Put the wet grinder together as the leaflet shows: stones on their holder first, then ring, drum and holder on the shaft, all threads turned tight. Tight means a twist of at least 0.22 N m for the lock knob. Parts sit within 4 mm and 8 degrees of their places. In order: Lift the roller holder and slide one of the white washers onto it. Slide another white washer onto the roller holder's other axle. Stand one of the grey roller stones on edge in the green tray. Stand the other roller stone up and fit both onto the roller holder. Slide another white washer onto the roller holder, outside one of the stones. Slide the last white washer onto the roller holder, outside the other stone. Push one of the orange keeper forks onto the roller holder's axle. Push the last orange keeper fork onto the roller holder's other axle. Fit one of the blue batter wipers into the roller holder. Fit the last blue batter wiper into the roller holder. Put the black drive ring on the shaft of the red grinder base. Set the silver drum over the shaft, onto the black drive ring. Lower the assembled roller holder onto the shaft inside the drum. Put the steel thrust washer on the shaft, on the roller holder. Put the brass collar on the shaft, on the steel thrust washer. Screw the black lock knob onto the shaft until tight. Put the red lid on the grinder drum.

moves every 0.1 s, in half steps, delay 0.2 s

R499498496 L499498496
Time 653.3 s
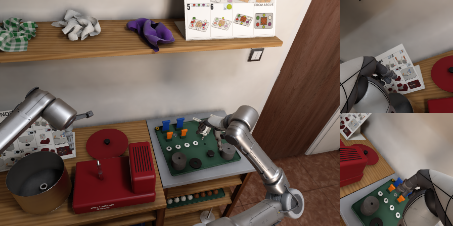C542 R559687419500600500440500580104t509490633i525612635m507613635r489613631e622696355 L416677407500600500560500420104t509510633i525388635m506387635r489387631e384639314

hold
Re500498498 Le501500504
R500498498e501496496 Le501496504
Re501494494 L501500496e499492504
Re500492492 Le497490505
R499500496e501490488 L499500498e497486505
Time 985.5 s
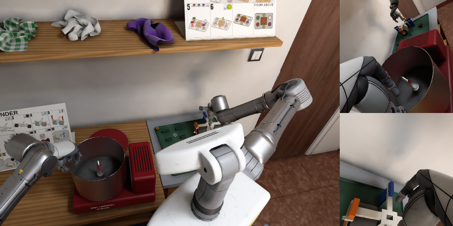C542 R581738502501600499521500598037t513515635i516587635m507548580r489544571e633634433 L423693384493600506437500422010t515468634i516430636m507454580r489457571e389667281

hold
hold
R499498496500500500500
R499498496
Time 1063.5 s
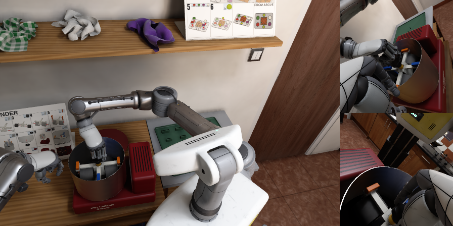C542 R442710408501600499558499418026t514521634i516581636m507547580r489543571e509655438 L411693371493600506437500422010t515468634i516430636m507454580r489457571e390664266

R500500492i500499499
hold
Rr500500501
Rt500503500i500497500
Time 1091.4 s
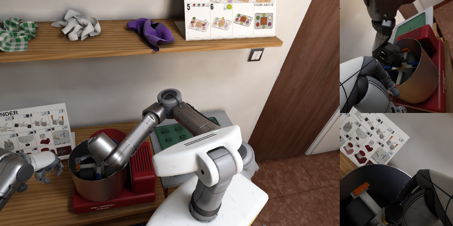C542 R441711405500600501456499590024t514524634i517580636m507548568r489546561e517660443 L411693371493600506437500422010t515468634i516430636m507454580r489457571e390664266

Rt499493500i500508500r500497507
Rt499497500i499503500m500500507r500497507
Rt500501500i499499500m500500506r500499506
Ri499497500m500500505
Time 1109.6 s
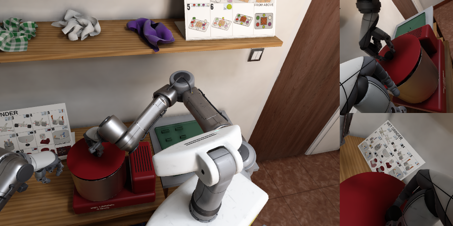C542 R441699405498600500424498565014t515529634i517570636m507549567r489547560e527643450 L411693371493600506437500422010t515468634i516430636m507454580r489457571e390664266

R504508501t503507498i501493498
R504504499t500499500i500501500
hold
Rt500499500
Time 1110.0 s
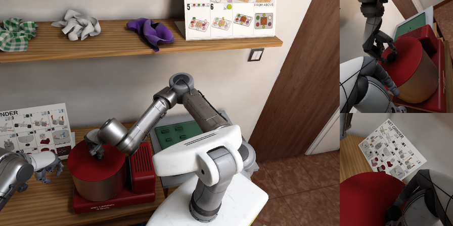C542 R441702406498600500424498565016t515528634i516571636m507549567r489547560e528645450 L411693371493600506437500422010t515468634i516430636m507454580r489457571e390664266

Ri500500499
R502500500t499497500i500502500
Rt499494500i500507500m500499504r500498503
Rt498491500i500510500m500499506r500497507
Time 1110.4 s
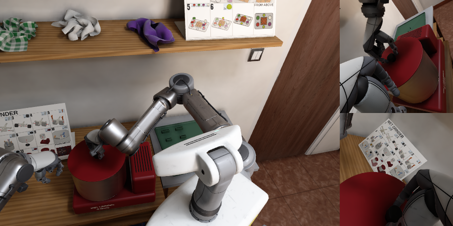C542 R441702405498600500424498565019t515526634i516573635m507549567r489547560e527645450 L411693371493600506437500422010t515468634i516430636m507454580r489457571e390664266

Ri500509500m500499506r500497507
Rt499496500m500500507r500499506
Rt500499500m500500506r500500505
R504496499m500500505r500500503 L504496499e501492504
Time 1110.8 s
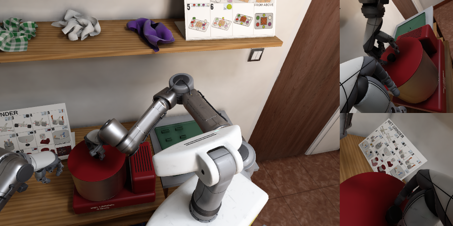C542 R441702405498600500424498565031t513518634i516583636m507547574r489544567e527645450 L411693371493600506437500422010t515468634i516430636m507454580r489457571e390664266

R504488499t500501500r500500502 L506488493
R504480499m500500502 L508476485
R505468495 L513460466
R505454489 L519440451
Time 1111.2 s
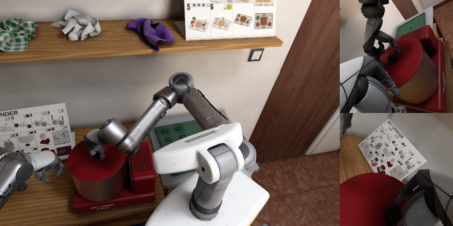C542 R441700405498600500424498565032t513518634i516584636m507547579r489544571e528643450 L411692370493600506437500422010t515468634i516430636m507454580r489457571e390661265

R507454473 L525430434
R508460453 L528428424
R511470426 L526432424
R513480408e440478462 L523442436
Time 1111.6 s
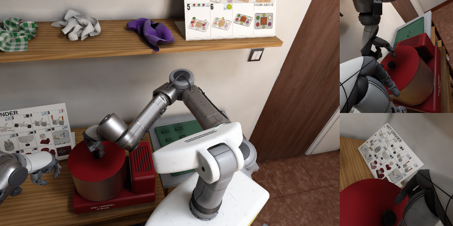C542 R442692401498600500424498565031t513518634i516584636m507547580r489544571e525638448 L415679359492599506438500422010t515468634i516430636m507454580r489457571e392651252

R513488402 L518458455
R511492408 L511476474
R509496432 L507490489
R509496457
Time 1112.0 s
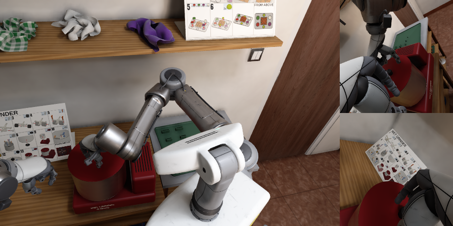C542 R444688380498600501424498565031t513518634i516584636m507547580r489544571e511634439 L419669346492599506438500422010t515468634i516430636m507454580r489457571e396642243

R507496479500500500500 L504496501
L504496501
hold
hold
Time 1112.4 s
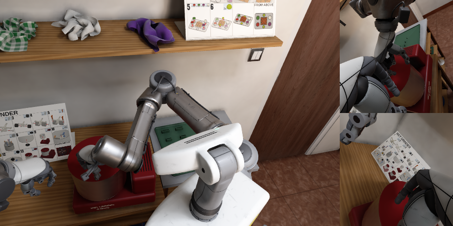C542 R444688374498600501424498565031t513518634i516584636m507547580r489544571e507634436 L419668346493600506437500422010t515468634i516430636m507454580r489457571e396642243

hold
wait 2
L502500500
hold
L504498501
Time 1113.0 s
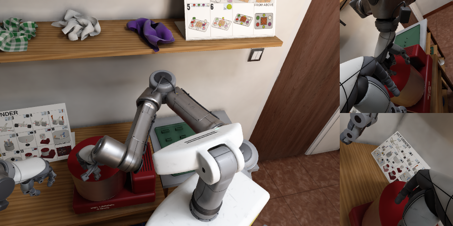C542 R444688374498600501424498565031t513518634i516584636m507547580r489544571e507634436 L418668346493600506437500422010t515468634i516430636m507454580r489457571e396642243

hold
hold
hold
hold
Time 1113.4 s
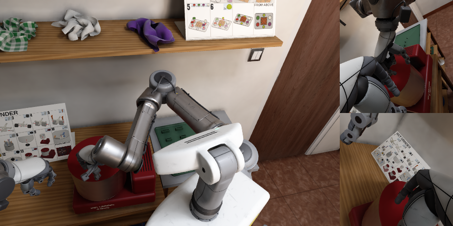C542 R444688374498600501424498565031t513518634i516584636m507547580r489544571e507634436 L418668346493600506437500422010t515468634i516430636m507454580r489457571e396642243

hold
hold
hold
hold
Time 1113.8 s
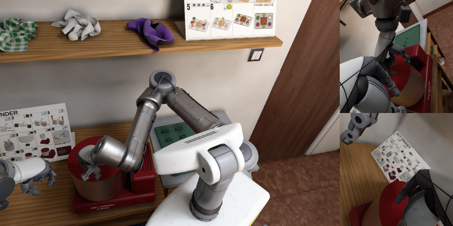C542 R444688374498600501424498565031t513518634i516584636m507547580r489544571e507634436 L418668346493600506437500422010t515468634i516430636m507454580r489457571e396642243

hold
hold
hold
hold
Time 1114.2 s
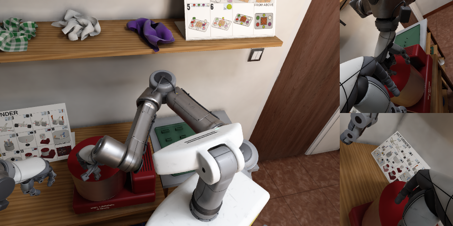C542 R444688374498600501424498565031t513518634i516584636m507547580r489544571e507634436 L418668346493600506437500422010t515468634i516430636m507454580r489457571e396642243

done
